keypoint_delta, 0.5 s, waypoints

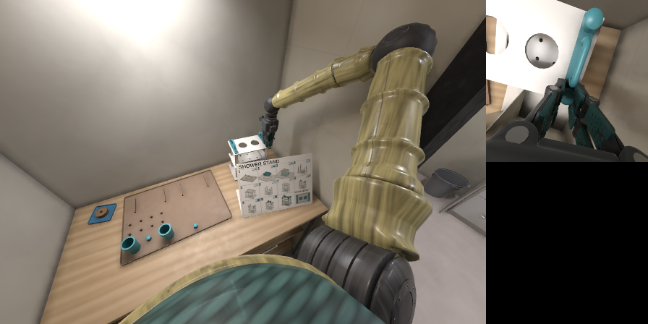R 148 577 795, 0 100 0, 94 0 33, 18. Base. Head -36 43. Camera 830, 0 68 73, 100 0 0

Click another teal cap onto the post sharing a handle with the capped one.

R501502502517500504483500492 B500500500 E501500
